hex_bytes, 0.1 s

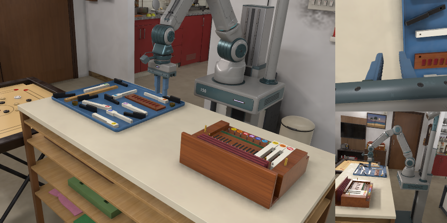R -8 421 1180, 0 100 0, -74 0 67, 29. Base. Camera 551, 2 39 92, 100 -4 0

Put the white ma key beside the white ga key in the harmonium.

7D6960829800800800BCA800800800
